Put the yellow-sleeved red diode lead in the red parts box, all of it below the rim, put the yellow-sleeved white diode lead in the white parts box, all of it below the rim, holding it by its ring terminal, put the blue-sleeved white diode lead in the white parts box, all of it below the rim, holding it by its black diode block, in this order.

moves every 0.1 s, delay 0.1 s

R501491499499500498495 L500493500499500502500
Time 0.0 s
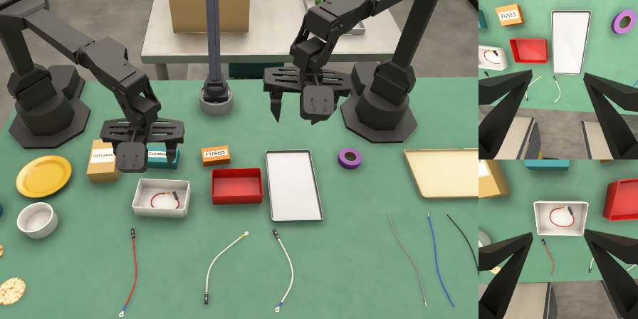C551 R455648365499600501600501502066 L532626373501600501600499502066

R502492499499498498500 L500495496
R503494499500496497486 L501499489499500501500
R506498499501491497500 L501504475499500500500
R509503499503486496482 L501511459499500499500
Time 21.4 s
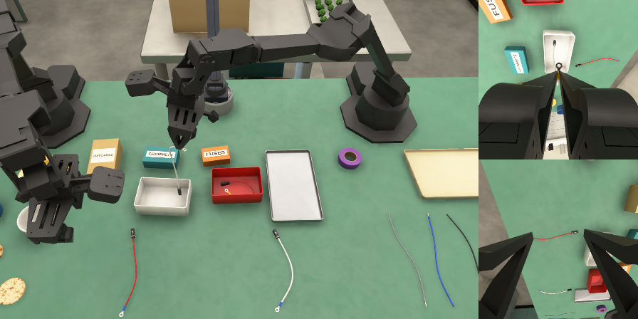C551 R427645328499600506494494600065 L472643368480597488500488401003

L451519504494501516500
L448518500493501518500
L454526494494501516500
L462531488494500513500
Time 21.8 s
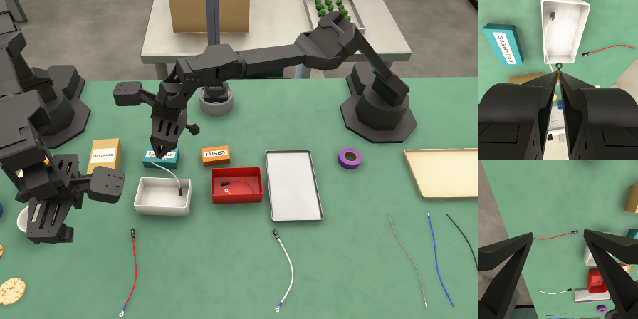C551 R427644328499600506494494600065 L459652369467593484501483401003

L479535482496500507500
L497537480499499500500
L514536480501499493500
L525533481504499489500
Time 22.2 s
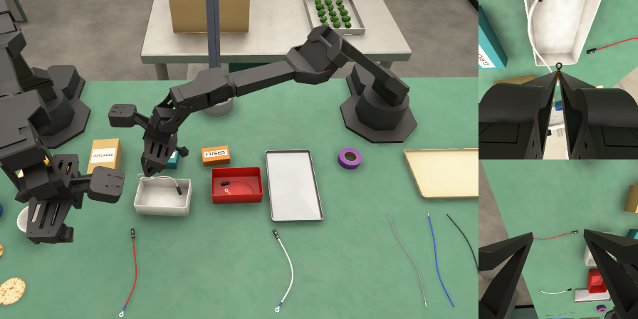C551 R427644328499600506494494600065 L453665365463591481502481402003

L528530486504499488500
L525526491505500488500
L520522495504500490500
L516519497504500492500
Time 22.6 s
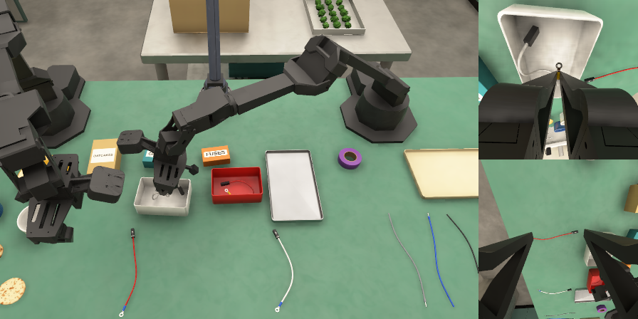C551 R427644328499600506494494600065 L461676361476596486500485401003

L510510497502500496500
L506503496501500498500
hold
hold
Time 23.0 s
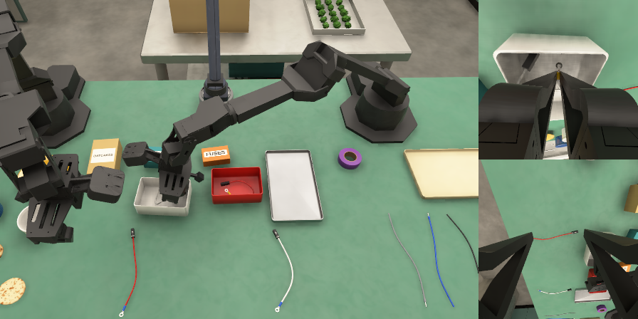C551 R427644328499600506494494600065 L464682361482598489499488401003

hold
L499493498
hold
hold
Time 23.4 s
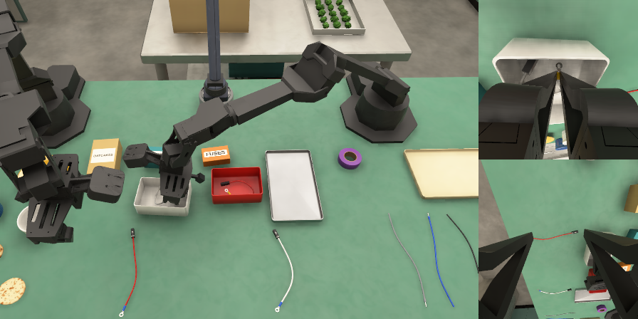C551 R427644328499600505494494600065 L465682361483598489499489401003

hold
hold
hold
hold
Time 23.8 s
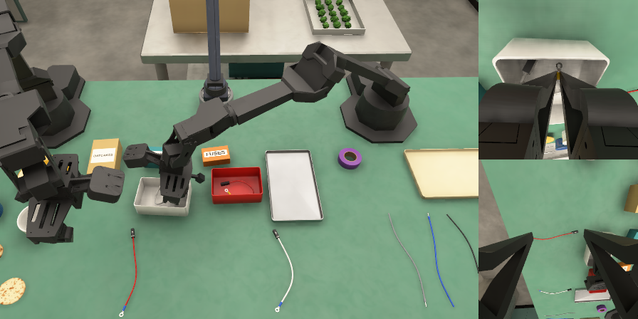C551 R427644328499600505494494600065 L465682361483598489499489401003

hold
hold
L499493498499500502511
hold
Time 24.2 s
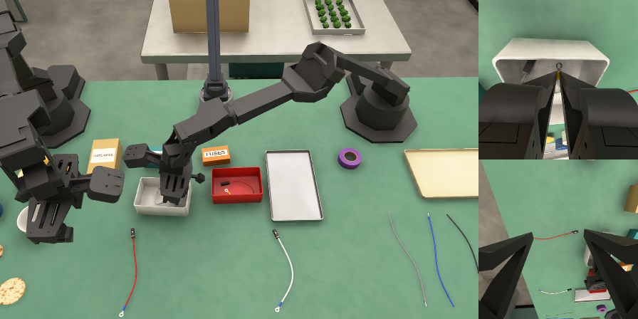C551 R427644328499600505494495600065 L465682361483598489499489401003

hold
hold
hold
hold
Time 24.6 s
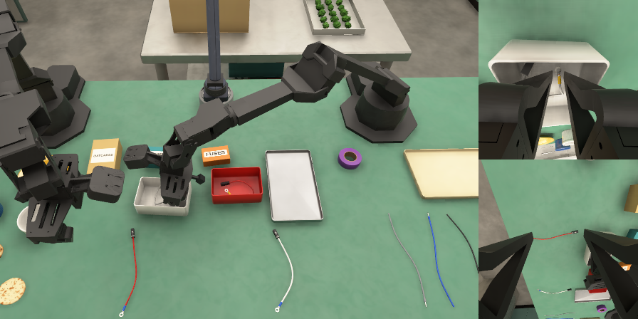C551 R427644328499600505494495600065 L465683361483598489499489401014

L498486499500497502500
L497481499500494503500
L496471499501487504500
L495462499501483506500
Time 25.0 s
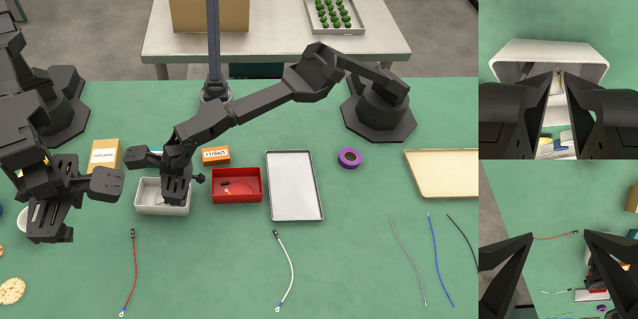C551 R427644328499600505494495600065 L465683361483598489502489401014

L493452499501479508500
L493445499501477510500
L492436498500476512500
L494430497500476512500
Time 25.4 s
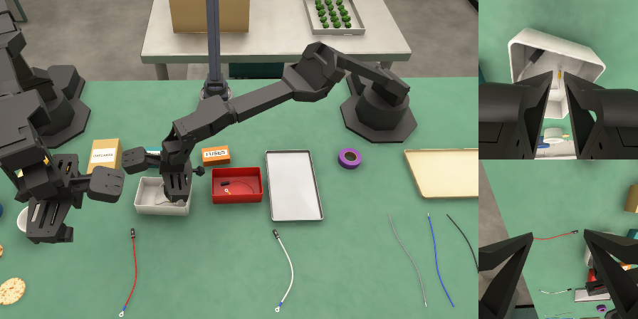C551 R427644328499600505494495600065 L465680361484598490526494404014

L500431496501476511500
L508439494502476508500
L517449491504475504500
L525458488505475501503
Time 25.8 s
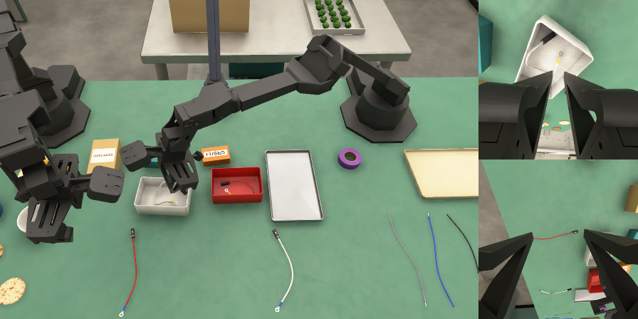C551 R427644328499600505494495600065 L466670361482598489550499414014

L530465487506476499500
L532468486505476498500
L533469486505476498500
L534469486504475498500
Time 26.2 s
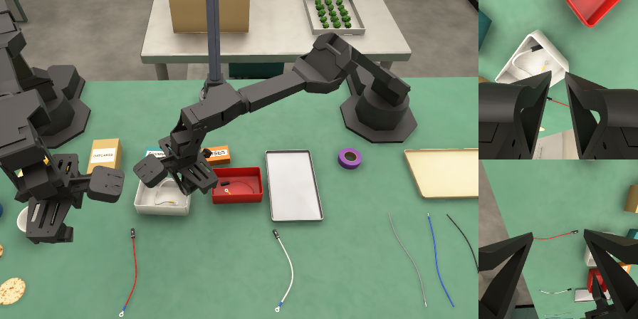C551 R427644328499600505494495600065 L475668357491599493571502430017

L534470485503475499500
L534470484502474500500
L535471484501474501503
L536471484500474501500
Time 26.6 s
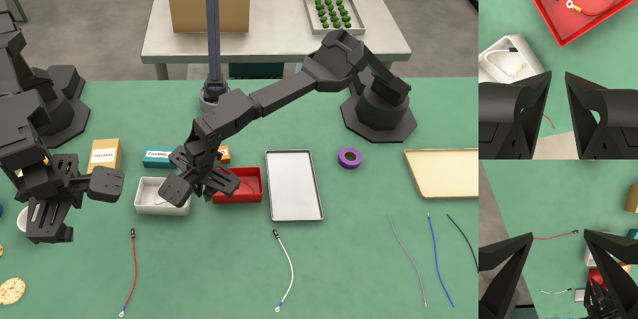C551 R427644328499600505494495600065 L486668354499600498588500452017

L537472484499474502500
L536472484499474502500
L536473484498474502500
L536473485498474502500
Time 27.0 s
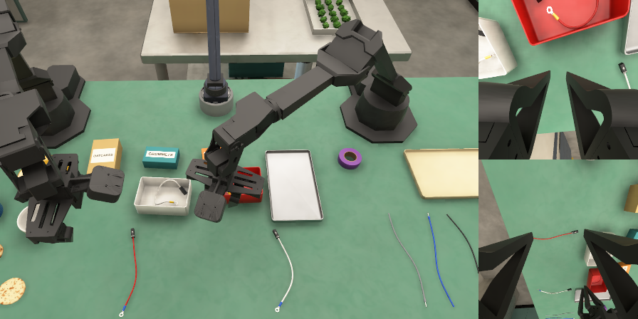C551 R427644328499600505494495600065 L497668350503600501598498478020

L536474485497473502500
L536474485497473501503
L536475484497473501500
L536477484496474501500
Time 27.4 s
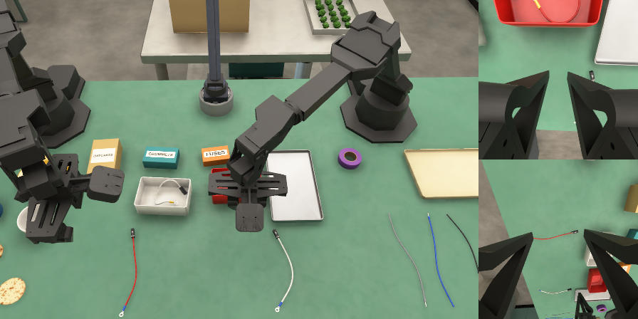C551 R427644328499600505494495600065 L509667346505600503600495507023

L534479485496474501500
L530483486496475500500
L526491488496480501500
L521501489496486501500
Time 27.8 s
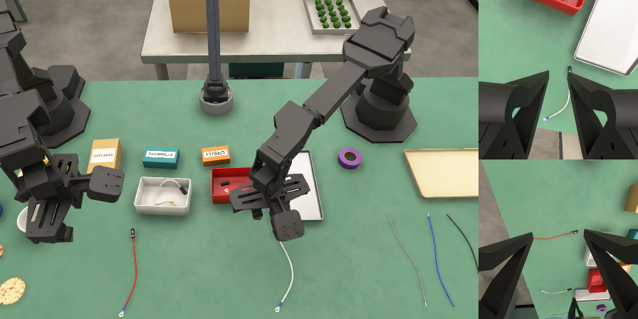C551 R427644328499600505494495600065 L519668343508600505594491534023

L513510491496492502500
L506514492
L502511494
L501508496497499502500
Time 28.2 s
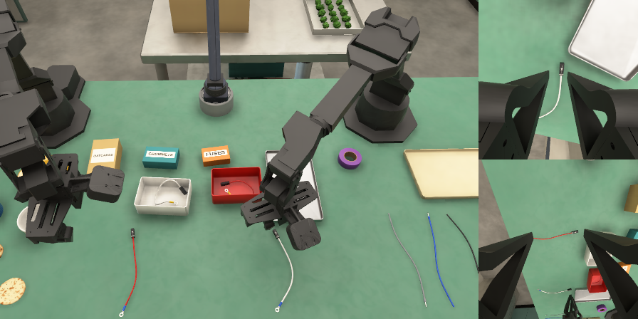C551 R427644328499600505494495600065 L523674341507600504590492542023

hold
hold
hold
hold
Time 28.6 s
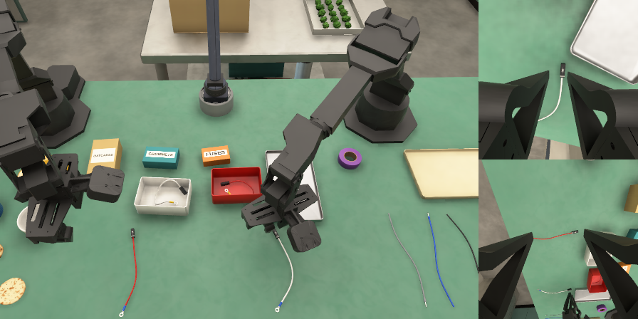C551 R427644328499600505494495600065 L523676341507600502590493543023

R505486505496501498497
R512488512496502498487
R524493523496503498500
R536496534496503498487
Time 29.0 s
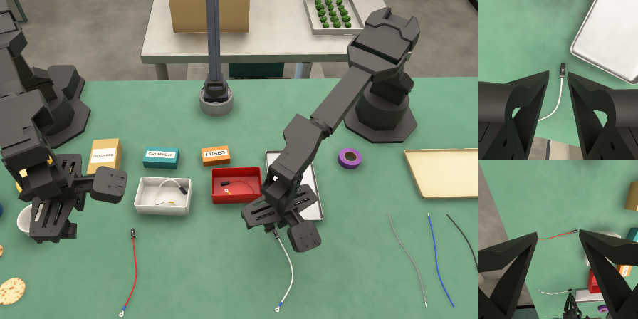C551 R428646330499600506496494600052 L523677341507600502590493543023

R544499543496504497500
R549503549496505497485
R551504552496505497500
R552504552496505497485
